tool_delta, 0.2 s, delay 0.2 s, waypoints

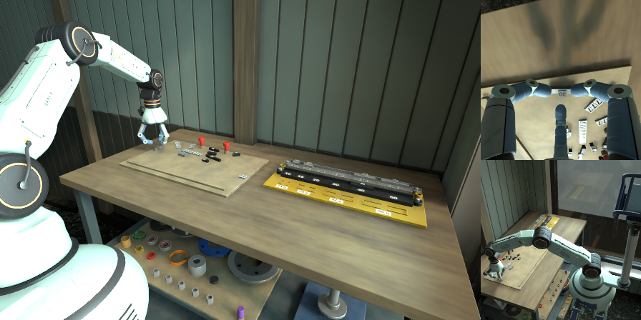R -335 379 1040, 0 100 0, 93 0 37, 33, tips 0 -25 133, 22 12 133, -21 12 133. Base. Camera 414, 0 40 92, 100 0 0

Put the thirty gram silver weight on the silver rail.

R501502525500500500501t500500500i500500500m500500500
